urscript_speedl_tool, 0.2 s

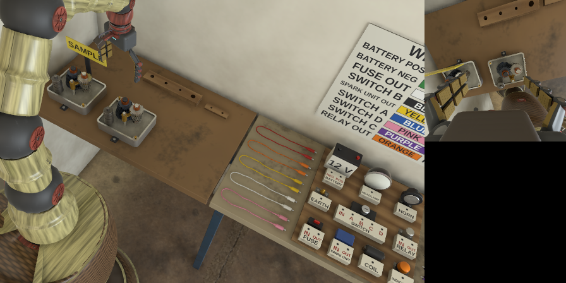R -154 950 931, -1 100 0, 78 1 -62, 132. Base. Camera 1169, 13 81 57, 99 -16 0

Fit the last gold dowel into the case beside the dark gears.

halt
